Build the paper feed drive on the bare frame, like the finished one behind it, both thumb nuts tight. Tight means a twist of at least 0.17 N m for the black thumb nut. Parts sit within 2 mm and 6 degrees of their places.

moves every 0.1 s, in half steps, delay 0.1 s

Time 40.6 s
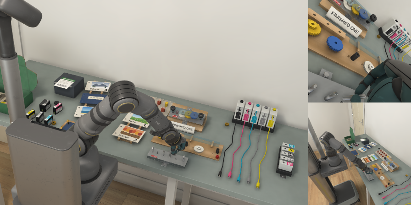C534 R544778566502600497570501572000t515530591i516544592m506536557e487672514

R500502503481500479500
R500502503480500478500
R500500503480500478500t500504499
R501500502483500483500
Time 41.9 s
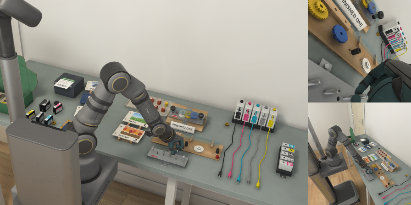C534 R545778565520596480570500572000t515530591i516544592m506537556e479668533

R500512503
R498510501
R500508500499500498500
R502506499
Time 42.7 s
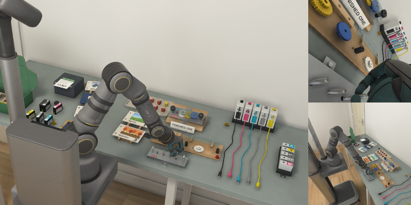C534 R545781565522595478570500572000t515530591i516544592m506537556e481669535

R501504502
R501504502
hold
R500502500
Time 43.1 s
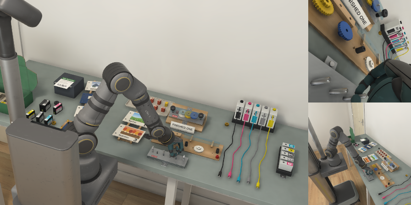C534 R545781566522595478570500572000t515530591i516544592m506537556e481670536

hold
hold
hold
hold
R500502500
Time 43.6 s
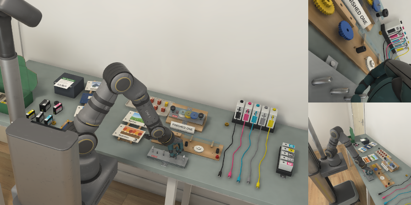C534 R545782565522595478570500572000t515530591i516544592m506537556e481670536

R499504498
R497508500
R497508500
R500506500
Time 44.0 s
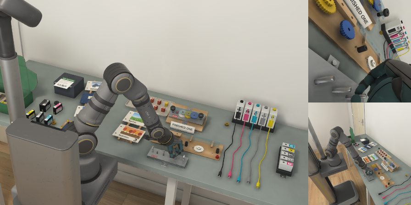C534 R544783565522595478570500572000t515530591i516545592m506537556e482670536

hold
hold
hold
Rt500502499i500498499
Rt500501500i500499500
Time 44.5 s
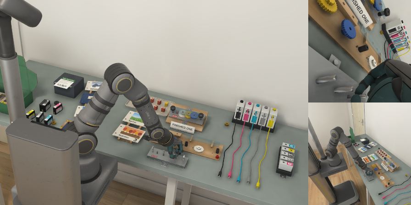C534 R545783565522595478570500572000t515530591i516545592m506537556e482670536

Rt500499500i500501500
Rt500498500i500502500
Rt500497500i500503500
Rt500497500i499503500
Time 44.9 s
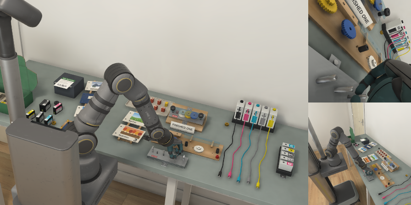C534 R544783565522595478570500572000t515529591i516546592m506537556e482670536

Rt500495500i499508500m500500502
Rt500497500m500499504
Rt500501500i500502500m499500504
R500486500t499497500i499504500m499499504
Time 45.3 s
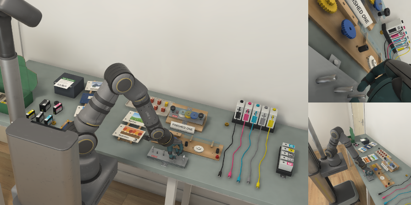C534 R545783565522595478570500572007t515525591i515553592m506537559e482670536

R501468502
R517450505503504503500m500500502
R538444505505510506500
R570456510510518510500
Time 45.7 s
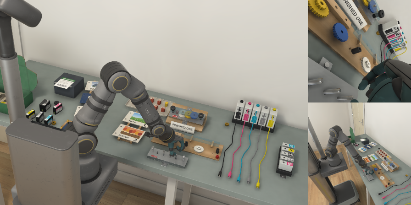C534 R547776566520596479572500570011t514523591i514556592m505537562e479668534

R595476513514526511500
R612496515517532515500
R616506517518532513500
R615512518520532512500
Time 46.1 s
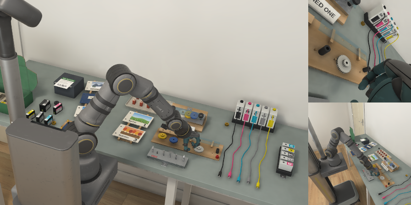C534 R565774568509599486583501556011t514523591i514556592m505537562e487674537

R611514516520530509500
R601518514518528509500
R587520512515524506500
R564524510513518503500
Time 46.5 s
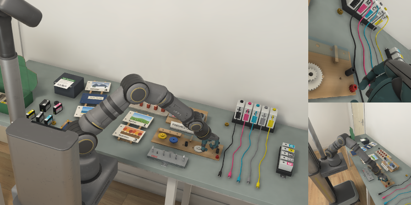C534 R583777571500600496591501541011t514523591i514556592m505537562e498686541

R543528506508512501500
R523522502506508501500
hold
R501504502
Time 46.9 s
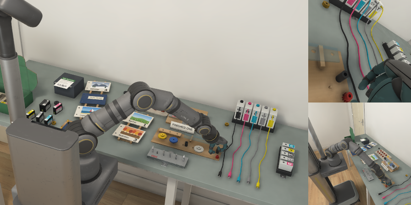C534 R589781572499600500593501536011t514523591i514556592m505537562e502691542

hold
hold
R507514502499500498500
R511530504
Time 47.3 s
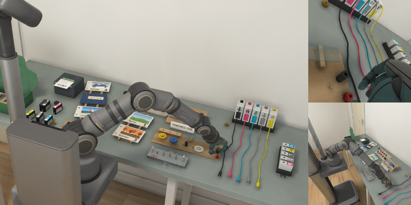C534 R589781572500600500594500535011t514523591i514556592m505537562e502692542

R511538504
R507534502
R503520500
R501510502
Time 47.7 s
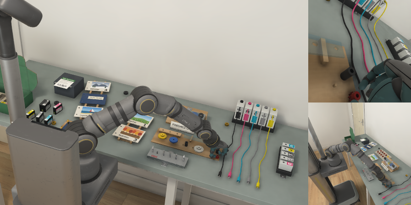C534 R591787573500600500594500535011t514523591i514556592m505537562e505697543

hold
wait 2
Rt501503499i501496499
Rt501505499i501494499
hold
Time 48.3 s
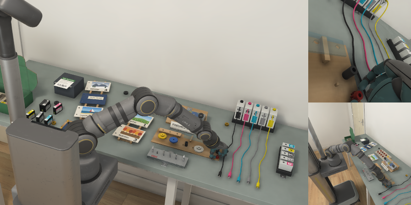C534 R591788573500600500594500535010t514524591i515555592m505537562e505697543

Ri500495500
Ri501495500
Rt500501500
Rt500497500i500499500
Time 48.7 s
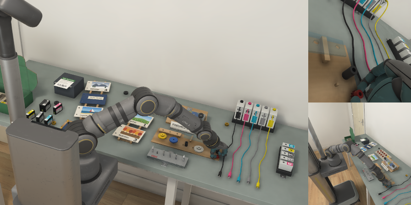C534 R591788573500600500594500535003t515527590i515549592m505537562e505697543

Rt500500499i500499499
Rt500503498i500497498m500500497
hold
Rt500504499i500496498
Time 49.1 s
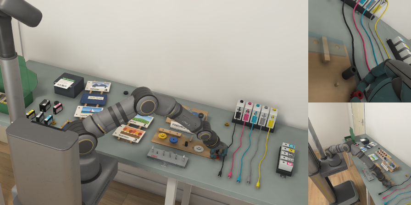C534 R591788573500600500594500535003t515527589i516548591m505537561e505697543

Ri501496498m500500497
hold
Rt501504499m500500497
Ri501496499m500500497
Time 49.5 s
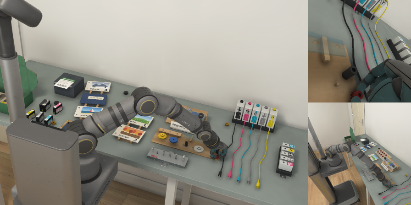C534 R591788573500600500594500535002t515527590i516547591m505537558e505697543

hold
R498496501
R497478500499498498500m500500498
R492456499499496498500
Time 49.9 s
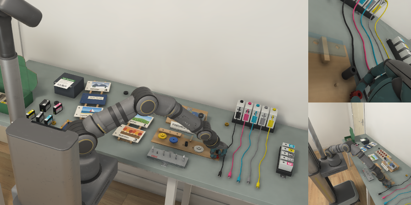C534 R591788573500600500594500535002t515527590i516547592m505537555e505697543

R472436500500488500500
R446426500500480500500
R418434500500468500500
R399448502500460500500
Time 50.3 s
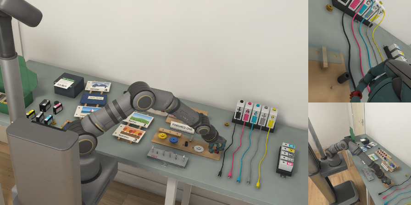C534 R585776573501600500590499543002t515527590i516547592m505537553e499685537

R389464502498456501500
R385476501500454503500
R383486502500454503500
R385492501501454502500
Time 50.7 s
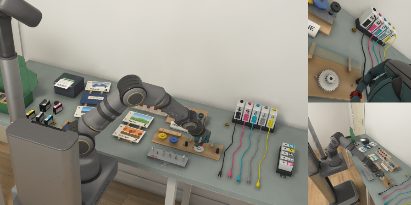C534 R568771573501600500578499563002t515527590i516547592m505537553e493676527

R383496502500454500500
R385500501501454502500
R385506501500454503500
R388514501500454503500
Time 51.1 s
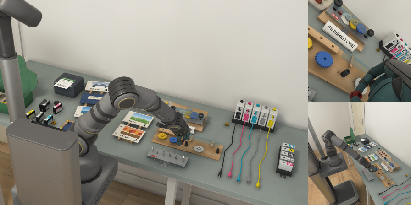C534 R544770573501600500555499584002t515527590i516547592m505537553e485671511

R396526502501458502500
R412536502501464502500
R440544502501476502500
R467546504500486500500
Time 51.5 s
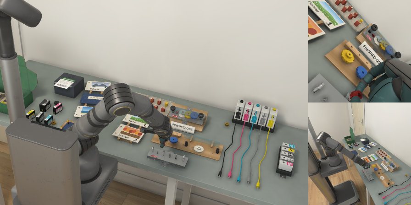C534 R527775573501600500532500595002t515527590i516547592m505537553e486673504

R486534501
hold
hold
hold
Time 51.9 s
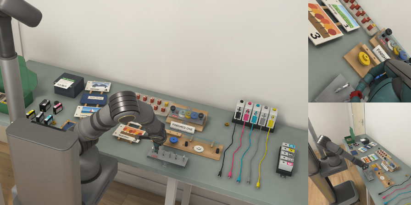C534 R524780573501600500529499596002t515527590i516547592m505537553e489676502

R501500502
R503504500
R504510502
R504512502
R501510502
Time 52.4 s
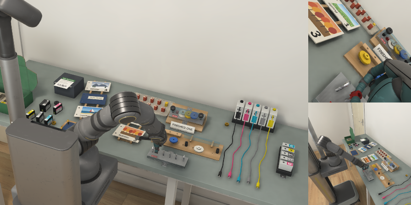C534 R524781573501600500529499596002t515527590i516547592m505537553e490677502

R500506500
R500504500
R501504502
R501504502
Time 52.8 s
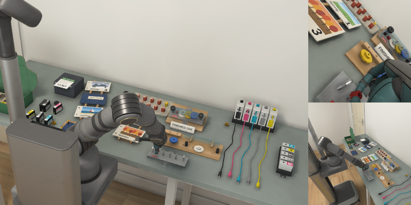C534 R524782573501600500529499596002t515527590i516547592m505537553e491678502

hold
R500504500
hold
R500504500
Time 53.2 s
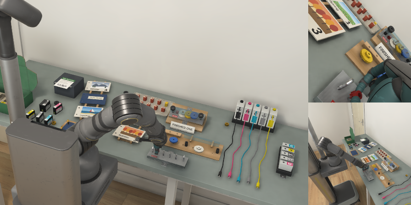C534 R524783573501600500529499596002t515527590i516547592m505537553e491678502

R500504500
R500508500
R500512500
R500514500
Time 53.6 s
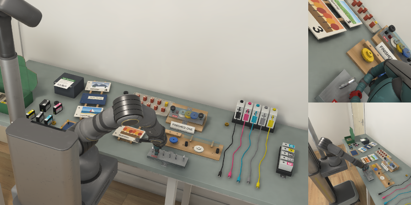C534 R524784573501600500529499596002t515528590i516547592m505537553e493679502

R500510500
R500506500
hold
hold
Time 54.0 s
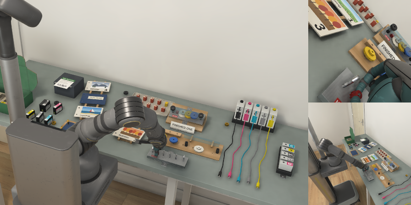C534 R524786573501600500529499596002t515527590i516547592m505537553e493680502

Rt501503499i500497498m500501499
Rt500501500i500499500m500501500
Rt500499500i500501500m500499500
R501500502t500498500i500501500m500499501
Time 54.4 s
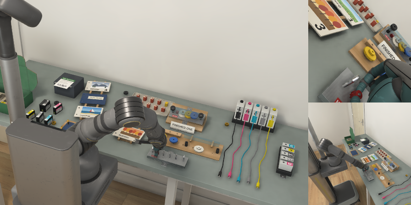C534 R524786573501600500529499596003t515527590i516547592m505538553e494680502

Rt500498500i500502500
Rt500497500i500503500
Rt499494501i499508500m500500502
Rt499496500m500500505
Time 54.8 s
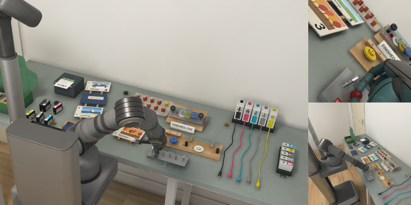C534 R524786573501600500529499596008t515524590i516551592m505537554e494680502

Rt499500500i499503500m500500505
R501486502t500499500i499503500m500500505
R504466502m500500504
R519450505498510501500m500500503
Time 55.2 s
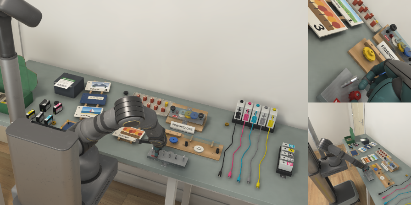C534 R525783573501600500529499596013t514521591i515557592m505536560e492678502

R543446512498524501500m500500502
R563456518501538502500
R573470521500544500500m500500501
R578484520500546500500
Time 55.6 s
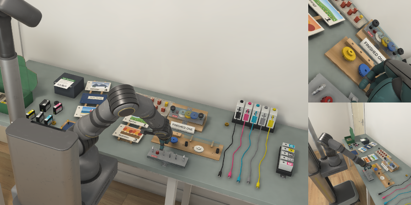C534 R534775575500600500547500588014t515521591i515558592m505536562e488673510

R579492521500546500500
R579498521500546500500
R579502521500546500500
R579506521500546500500
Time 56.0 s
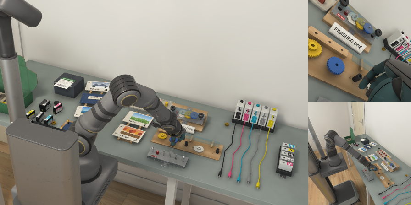C534 R546775578499600500567501574014t515521591i515558592m505536562e488672520

R578508520500546500500
R578510520499546498500
R579512518499544498500
R569516519499538498500
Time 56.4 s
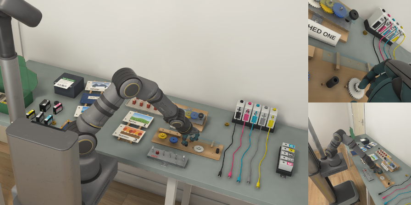C534 R562776582498600501587501549014t515521591i515558592m505536562e489677542

R553524514499530498500
R532524508499520498500
R515516503
hold
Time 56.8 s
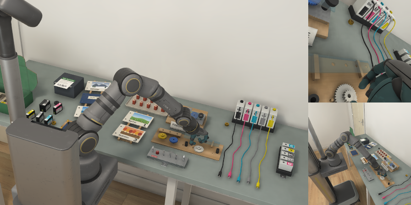C534 R569780584499600500593501536014t515521591i515558592m505536562e489683552

hold
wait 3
R499500498
hold
hold
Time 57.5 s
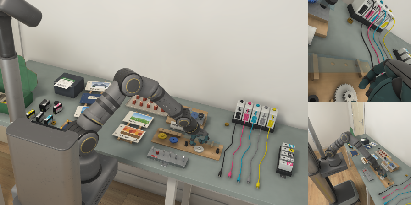C534 R569780584499600500593501536014t515521591i515558592m505536562e489683552

hold
R505510503
R511520504499500498500
R512530506
R510532502
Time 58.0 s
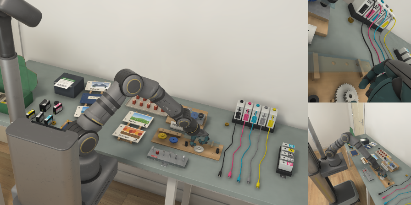C534 R570782584499600500593500536014t515521591i515558592m505536562e490684552

R504528502
R501520502
R500512500
hold
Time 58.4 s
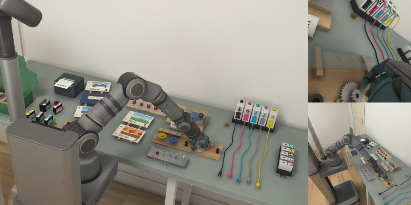C534 R571787585500600500593500536014t515521591i515557591m505536562e493688553

hold
Rt500503500i500498501
Rt500505500i500496501
hold
Rt500504500i500495500
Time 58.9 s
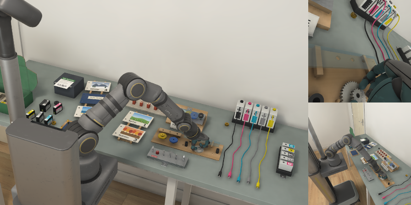C534 R571787585500600500593500536010t515523591i515555591m505536562e493688552

Rt500498500i501495500
hold
Ri501495500
Ri500495500
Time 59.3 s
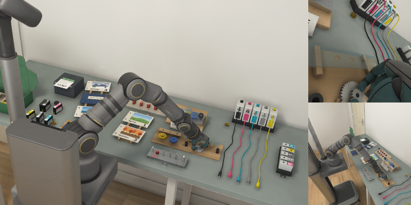C534 R572787585500600500593500536008t515523591i515551591m505536562e493688552

hold
Ri500495500
Rt500503499i500499499
Rt500505498i500498498m500500498
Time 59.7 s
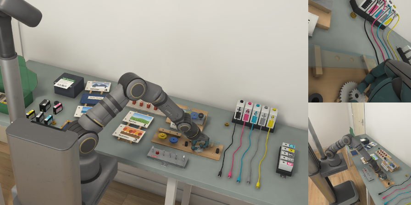C534 R571787585500600500593500536007t515522591i516547591m505536562e493688552

Rt500507497i501497497m500500497
Rt500506498
Rt500504498i501495498m500500497
Rm500500497
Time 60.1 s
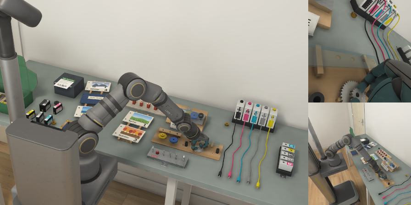C534 R571787585500600500593500536005t515525590i516548591m505536560e493688552

R500502503
hold
R498500501m500500497
R492486499500496500500
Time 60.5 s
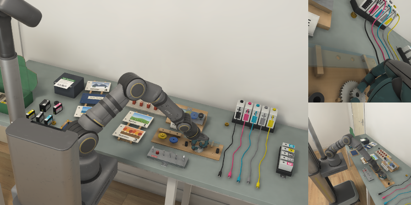C534 R571787585500600500593500536005t515525590i516549591m505536557e493688553

R481468495500490500500
R457456486500480500500t500501499i501495498m500501498
R433454477501468502500t499499500i500497499m500501499
R416458473500460500500t500499500m500501500
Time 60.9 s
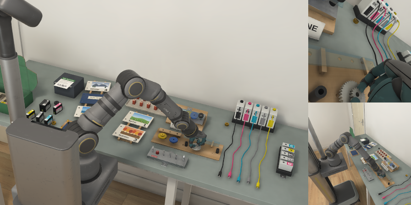C534 R565781583500600500589500546005t515525590i516549592m505537554e491680544

R409458470500456500500t500501499i501496498
R406462470500454500500i501496498
R406464470498454501500t500503498
R409470470498456501500t500503498i500495497m500500499
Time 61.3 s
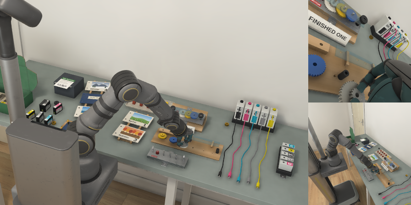C534 R550775578501600500576499565006t515525590i516548591m505538554e489673528

R415478474498460501500t500504498i501494497
R434494479501468502500
R455510485501478502500m500500499
R477512493501488502500
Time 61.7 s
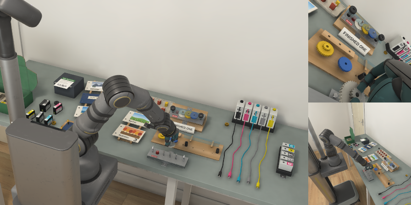C534 R536772573501600500558500582005t515525590i516548592m505538553e484670511

Rt500501499i500496498
Rt500499500i500497499m500500501
Rm500500502
hold
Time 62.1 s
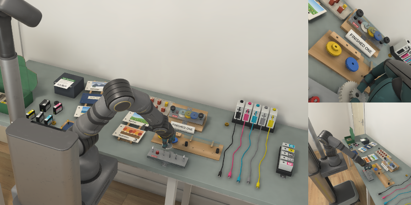C534 R534773572501600500556500583006t515524591i515548592m505538553e484670510

R498502501t500501499m500499502
R497504500
R495506497
R493508495
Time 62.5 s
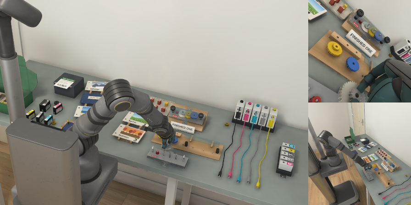C534 R534774572500600500556500583006t515524590i515548592m505537555e484670510

R492510493
R492510493
R492510493
R492508493
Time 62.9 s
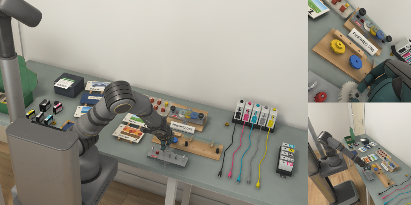C534 R532776571500600500556500583006t515524590i515548592m505537555e485671508

R491508495
R493508495
R496508498
R500506500
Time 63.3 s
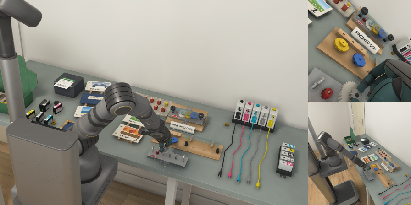C534 R531777570500600500556500583006t515524590i515548592m505537555e485672507

R501504502
R501504502
hold
R500504500
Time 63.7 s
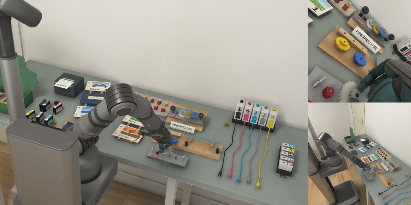C534 R531778570500600500556500583006t515524590i515548591m505537555e486672507

Ri501497498
R501500502t500502499
Rm500501499
Ri500496498
